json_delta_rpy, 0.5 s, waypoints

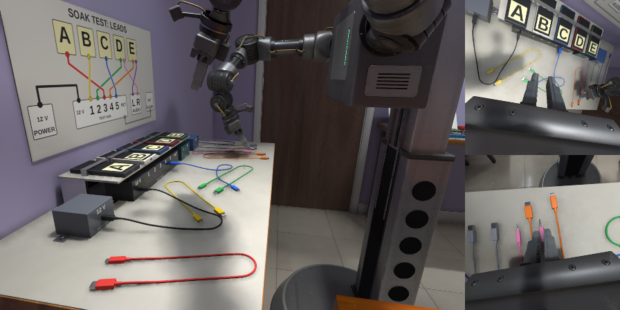R 421 -177 47, -50 -9 -86, -18 98 1, 8. L 505 235 304, 39 -28 -88, 0 -95 31, 16. Base. Camera 314 873 321, 15 -95 -29, -99 -16 2

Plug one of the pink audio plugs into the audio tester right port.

{"right": {"position": {"x": 25.8, "y": 2.2, "z": 32.6}, "rotation": {"roll": -0.3, "pitch": -0.3, "yaw": 33.0}, "grip": 0.00}, "left": {"position": {"x": -0.1, "y": 0.7, "z": -0.3}}, "base": {"forward": 0.1, "left": 0.0, "turn_left": 0.0}}
